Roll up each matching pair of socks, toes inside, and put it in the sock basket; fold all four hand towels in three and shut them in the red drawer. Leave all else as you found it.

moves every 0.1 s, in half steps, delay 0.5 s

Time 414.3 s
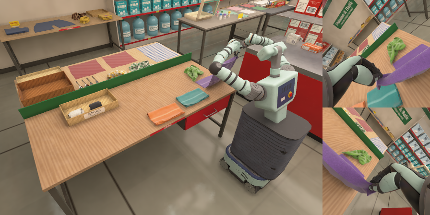C540 R670693656500600500442500581000t513532605i519543606m504542606e749674665 L624693624500600500574500432000t512458601i519460603m504454605e598668550

R514516483495500497500 L514516483498502496500
R517522478493500496500e504512505 L517522478496502495500
R520528475493500496500e506514506 L520528475494502494500
R521530473493500496500e507512504 L521530473493504493500
R521532473493500496500 L521530473494504494500
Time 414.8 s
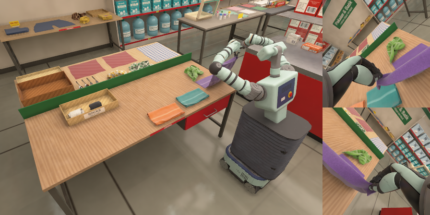C540 R670694656500600499442500581000t513532605i519543606m504542606e749674665 L625694623500600499574499432000t512458601i519460603m504455605e598668549

R518534474492500494500 L520534475493502496500
R517534475493500493500 L518534476493502493500
R518536476494500494500 L518536476493502493500
R517536478492500494500 L517536478493502493500
R517536478490500493500 L516536477493502493500
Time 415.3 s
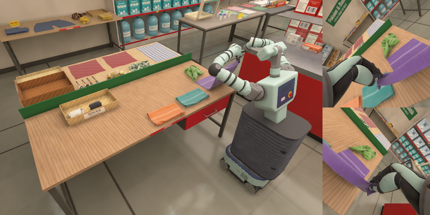C540 R675702649504600494442507581000t513532605i519543606m504542606e752676666 L630702617505600495572493430000t512458601i519460603m504455605e597670547

R516538477490500493500 L516536477493502493500e492526504
R517538475490500493500 L516538477491500492500
R515540478490500493500e499528509 L515540478491500492500
R512540482490500493500e498534511 L513542480491500492500t504480488
R509542487490500493500 L509542487491500492500
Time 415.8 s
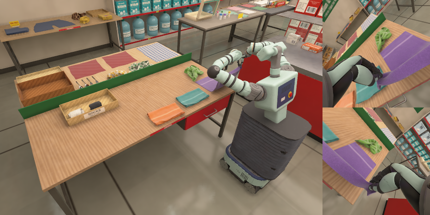C540 R680713643509599487442516580000t513532605i519543606m504542606e753678667 L635713610511599489569484430000t512458601i519460603m504455605e595673545

R506542492490500493500 L506542494491500492500
R501544498490500493500 L501544498491500492500
R498546503488500492500 L498546503490500490500
R496546507488500492500 L496546507490500490500
R493544510490500493500i496477488 L493544510491500492500
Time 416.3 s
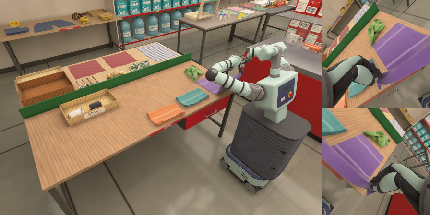C540 R684725638515596478444527578000t513532605i519543606m504542605e753684668 L639725605518596481568474431000t512458601i519460603m504455605e593679545

R491540513490500493500e492546504 L489540512491500492500
R488536518490500493500e491546503 L489534517492500490500
R483532525492500494500 L483532525493500493500
R480532530492500494500 L478532529493500493500
R480530533492500494500 L477530530493498493500
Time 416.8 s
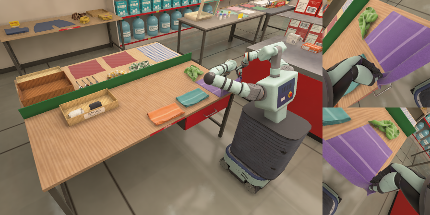C540 R683738638523592468446539575000t513531605i519542606m504542605e752693670 L638738605527592472565461434000t512457601i519460603m504455605e591687547

R479530531492500494500 L479530531494500494500
R480530530493500496500 L480530530496500495500e505538521
R480530525497500498500 L481530528498500496500e505538518
R482532526498500499500 L480530525498500499500e506534516
R482530526498500499500 L482530524498500499500
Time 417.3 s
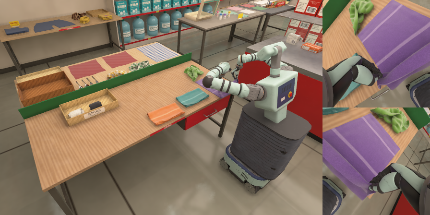C540 R679748645529587460449549570000t513531606i518542605m504541605e749703671 L634748612535587464561450438000t512457601i519460603m504455605e590696550

R484528523498500499500 L484528523498500499500
R487524520 L485526522498500499500
R490518515500500500500 L489520517
R493512510 L493512510501500498500
R497504505500500500500 L498504503
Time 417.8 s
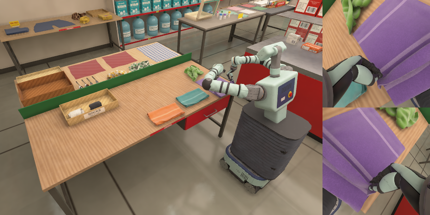C540 R673757653532583455451555567000t513531606i518542605m504541605e745710670 L628757620538584461559445440000t512457601i519460603m504455605e591705555

hold
hold
R501496498503500502500t504536481 L500496500501500503500t504481489
R500496500t502526488i498487493m500496496 L500496500502502504500t503490495i498508496m500505497
R500496500503500502500t500506496i499503499m499508499 L502496501505502503500t501508502i499493501m499495500
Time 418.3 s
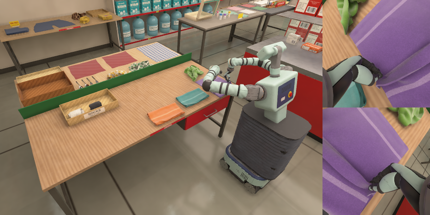C540 R669763658533582454452557567000t513531606i518542605m504541605e742715669 L624764625540582459557443441000t512457601i519460603m504455605e593710558

R500498500505500503500t500490499i499514501m499517501 L502496501505502503500t500522504i500485502m499488501
R500498500505500503500t500487499i500513499m499516500 L500496500504502505500t500524504i500486501m500487501
R501496498504500505500t500485500i500515499m500513501 L501496498504502505500i500488501
R501496498505500503500t500493500i500507499m500505500 L501496498505504503500t500508500m500496500
R500496500503500502500t500498500i500503500m500501500 L500496500t500502500
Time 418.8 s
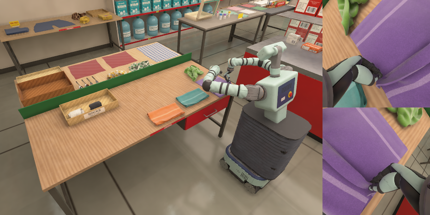C540 R669763658532583456451555568000t513532605i518543606m504542605e742715669 L624764625538584460558445440000t512458601i519458604m504454605e593710558

R500496500503500502500m500499500 L502496501503502502500
R500496500505500503500t500501500i500499500 L502496501504502505500
Ri500499500 Lt500499500
hold
hold
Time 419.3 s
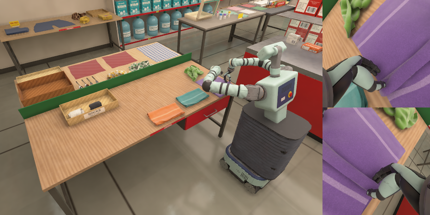C540 R669763658530586459449550570029t513519604i518560605m503560605e743716669 L624764626534586463558450436027t513481605i518442605m503441606e593710557

R502498501503500502500t500494500i500506500m500506500e499512497 L500498500502502501500t500505500i500495500m500495500
R501498503505500503500t500493500i500507500m500507500 L502498501505504503500t500507500i500493500m500493500
R501498503508500506500m500506500 L501498503508506506500
R501500506512500508500 L498500506512506508500
R498500511513500509500 L496500509513506509500
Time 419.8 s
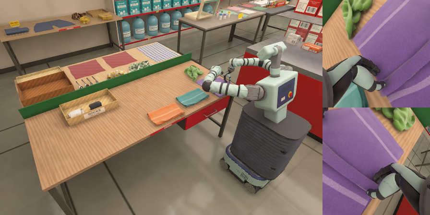C540 R668763659528588461448548571027t513520604i518559605m503559605e743716669 L624763626532588464559452435026t513480605i518441606m503441605e593710557

R494498513513500509500 L494498513512508511500
R493498514514500512500 L491498513514508512500
R492498516514500512500 L493498514515508510500
R490498518515500510500 L489498517515504510500
R488498518517500511500 L487498520515500513500
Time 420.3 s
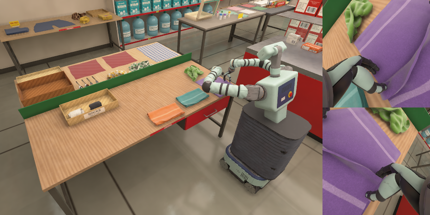C540 R668764660524592468446540574040t513513604i518565605m503566605e745718669 L623764628526592469558460429039t512486605i518435606m503435606e593711557

R485498519517500511500 L485498522515500513500
R484494520515500510500 L487494520517500511500
R487484520515500510500 L485484519515500510500
R488472518513500509500 L486474517513500509500
R488468518512500508500 L488468518512500508500
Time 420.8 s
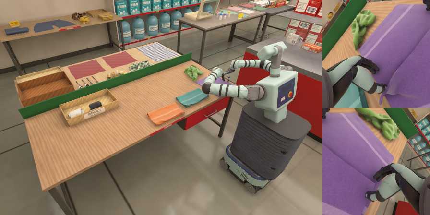C540 R665764666514597480443524578040t513513604i518566605m503566605e746720669 L619765633514597480557475422040t512487605i518434606m503434606e592714556

R487468520509500508500 L488468518510500507500
R485472522506500506500 L485472522507500504500
R485474522505502503500 L484474523505500503500
R485478522505500503500 L485476522505500503500
R487480520505500503500 L488480518
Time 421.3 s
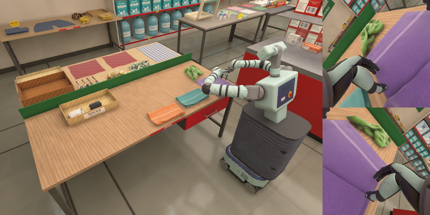C540 R660761672505600493441508581040t513513604i518566605m503566605e746721668 L615761639505600493559492419040t512487605i518434606m503434606e593715555

R491484513 L490484515503500502500
R494488508 L493488510
R497492505502500501500 L498492503
hold
hold
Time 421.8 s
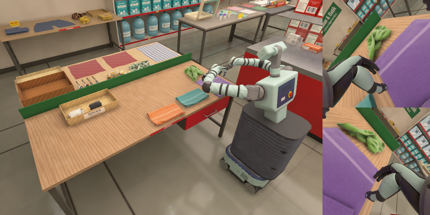C540 R656755679501600499441502581040t513513604i518566605m503566605e744719668 L610755645501600498559498419040t512487605i518434606m503434606e593713558

hold
L508498491
L514498483498500499500
L520496475
L527496467497500498500
L531498461495500497500
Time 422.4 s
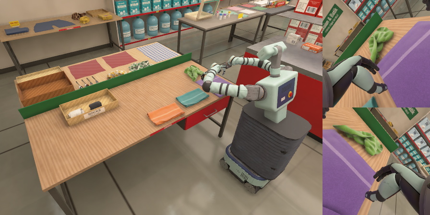C540 R654753681500600500441500581040t513513604i518566605m503566605e742718668 L609753647500600500559500419040t512487605i518434606m503434606e594712559

L534500458495500497500
L534502458495500497500
L534504458493500496500
L531508461493500496500
L527510467495500497500
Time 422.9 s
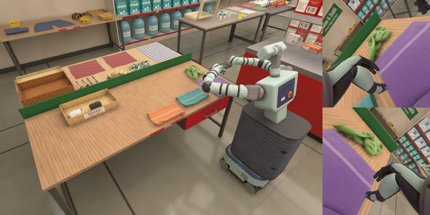C540 R654753681500600500441500581040t513513604i518566605m503566605e742718668 L613753642501600498559498419040t512487605i518434606m503434606e593712556

L522508474
L515504481497500498500
L510502490
hold
hold
